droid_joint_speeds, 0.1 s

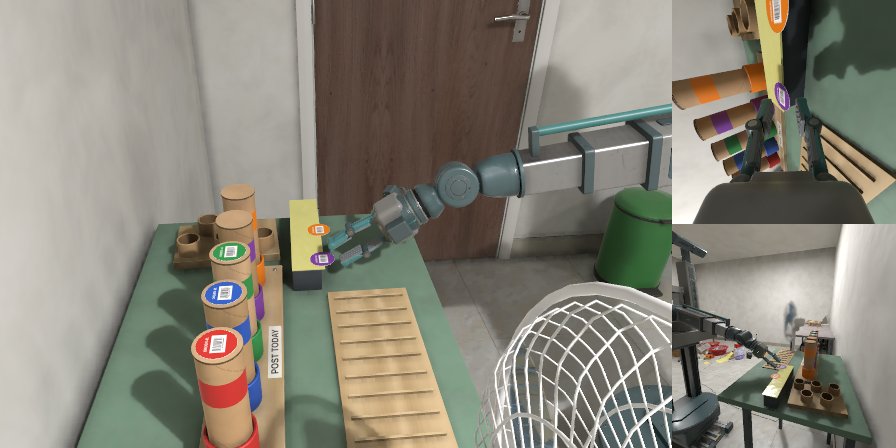R joints 7 78 75 76 17 -21 71, 837 -73 66, 85 0 -53, -53 0 -85, 30. Torso joints 579. Base. Camera 923 723 599, -8 -85 -51, -100 9 0

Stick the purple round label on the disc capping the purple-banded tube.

[-0.01, -0.03, 0.015, 0.015, 0.00, 0.03, 0.00, 0.69, 0.000, 0.000, 0.000, 0.00]
